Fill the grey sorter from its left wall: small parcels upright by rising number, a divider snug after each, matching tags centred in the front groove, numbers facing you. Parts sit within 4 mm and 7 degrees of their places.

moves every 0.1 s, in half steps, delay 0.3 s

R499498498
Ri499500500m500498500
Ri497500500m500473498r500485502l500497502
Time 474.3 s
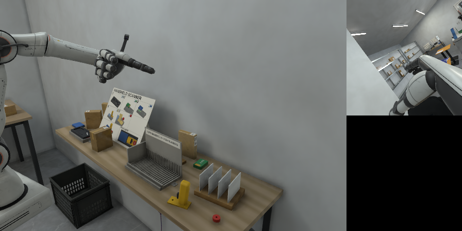C521 R468531451575514436441471425137t521485675i530648677m506649678r482650673l460647646e362512450

R498500499i494500500m501437479r501441491l502469509
Ri493500499m502423446r502416458l509424494
Rm503445439r503430424l510414454
Rm502478457r502469435l506446436
Rr501494471l501486452
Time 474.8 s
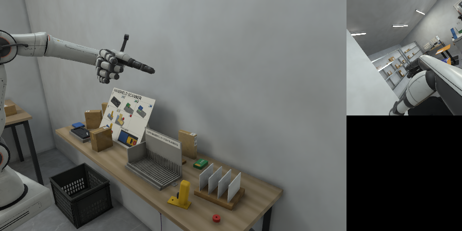C521 R467531451575514436441471425110t521484675i524647677m507584654r483588661l464608655e362512450

Rm500499491r501500497l500501479
Rt500501501i500504499m500500494r501500497l501501493
R502500501499498502500t500501500r501500497l501501496
R505506503499498504500t500503501i500501500r500500497l501500498
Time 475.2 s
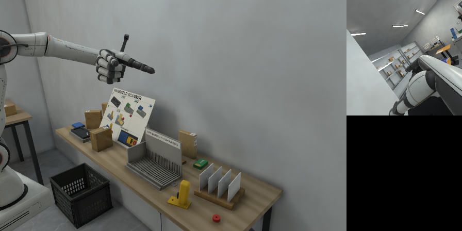C521 R467531451575514436441471425097t521484675i522643678m509562610r485556600l469555590e362512450

R508512510500496508500t500501500i499500500r500500498l500500498
R512518516499492512500t500503501r500501498
R514522518498488516500t500503501i500499500r500501498
R516524519499486518500i500499500
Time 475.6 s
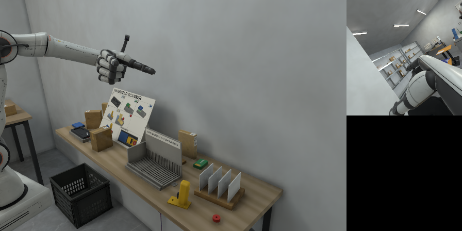C521 R469533452576517437443469424096t522487676i522645677m509562606r486556596l470555585e362512450

R516522519499486520500t500504500i500496501
R517524521499486520500t500503501i500495502m500500499r500500499
R519526522499486520500t500511502i500487503m500500496r500500497l501501497
R519526522497486520500t500503500i500496500m500499500r499500500l501500500
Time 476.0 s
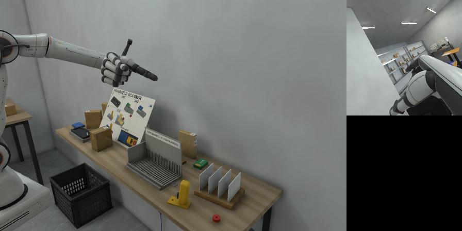C521 R473538457578526443455461420092t522490677i521644677m509562606r486557594l470555585e362512451

R519526522499486520500t500500499i500501498
R519526522498486522500i500508497m500500502r500500502l500500502
R521526522498484522500t500503499i500500498
R519526522499484520500t500506499i500499499
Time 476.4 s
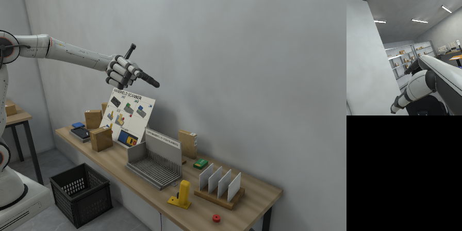C521 R477545462579536450469454417081t522496678i521633680m509561605r486557593l470555584e363513452

R519526523499486520500t500504500i500496500
R519526523499486520500t500503500i500496500
R521526522499484520500t500503500i500495500
R522524520499484520500i500496500
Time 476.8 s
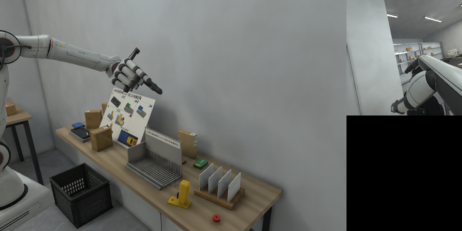C521 R482551467577546456483449416077t522499677i521634678m509562605r486557594l470556585e363513452

R522524520499486520500t499503500i500496500
R521524522499486520500t499503500i500496500
R521526522499486520500i500496500
R521526522499486520500t500503500i500496500
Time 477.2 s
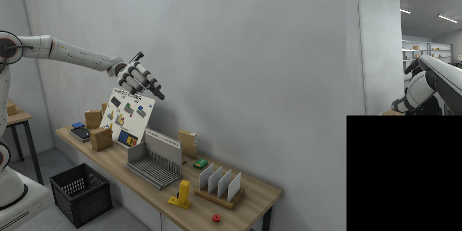C521 R487558473573558464501446416071t522503677i522628678m509562605r486557594l470556585e364514453

R521526522499486520500t500508500i500496500
R522526520497484520500t500508500i500496500
R522526520497484520500t500509500i500496500
R522524520499486520500t500502500i500496500
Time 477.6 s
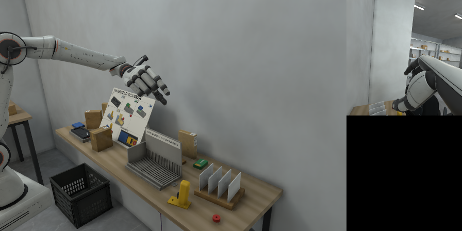C521 R492565479566569469518446418064t521507677i522623678m509562605r486557594l470556585e367515455

R522526520499486518500t500502500i500496500
R522528520499486518500t500502500i500496500
R519530522499486520500i500495500
R519526522499486520500t500503500i500495500
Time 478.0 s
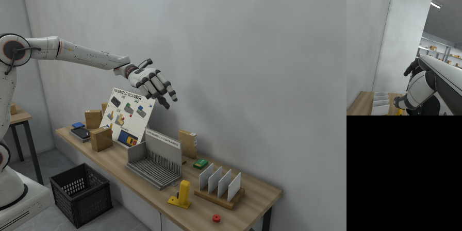C521 R496572484558578474535448422055t521514677i522618678m509562605r486557594l470556585e369516456

R520530520499486520500t500503500i500495500
R520528518499486518500t500504500i500495500
R520530518499486518500t500508500i500495500
R520530520499486520500t500505499i500494499m500500499r500500499l500500499
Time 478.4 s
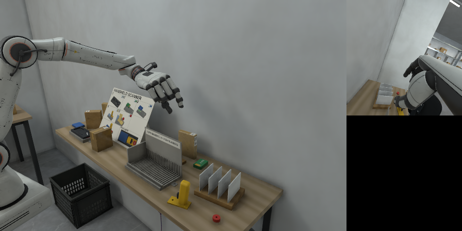C521 R501579489547585478550453427048t521517677i522612678m509562605r486557594l470556585e373518459

R520532520499486520500t501513498i501486498m500500496r500500496l501500496
R518532519499486518500t500502500i500496500m500500501r499500500l501500500
R516532517499486518500t499503501i499498501m500500502r500500501l500500501
R516532517499486518500t499502501i499501501
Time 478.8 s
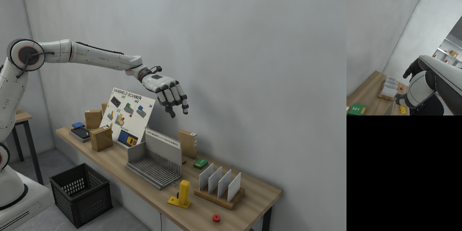C521 R504586493537591480562460433039t521524677i522606678m509562605r486557594l470556584e377520461

R516534517499486518500t500505500i499497500l500500501
R516536517499486520500t500502500i500498500
R515536514499488520500t501509498i501490498m500500498r500500498l501500499
R513536514499488518500t500503500i500497500m500501500r499500500l501500500
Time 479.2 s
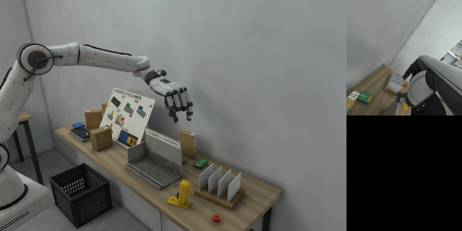C521 R508594498525595481574469440031t521530677i522602678m509562605r486557594l469556584e382524463

R512538516499486518500t500504500i499496500m500500501
R511538513499486518500t500502501i499499501r500500501l500500501
R510540511499486518500t500504500i500496500
R508540508499486518500t500505500i500495500
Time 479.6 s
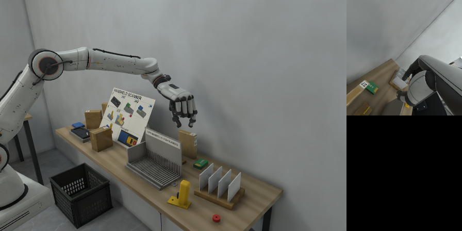C521 R511603502511598481583480448022t522536676i522596678m509562604r486557593l470555584e389529466

R506540508499486518500t500505500i500494500
R506542508499488518500t500504500i500495500
R505542505499488518500t499504500i500494500
R503542503499486520500t499504500i500495500
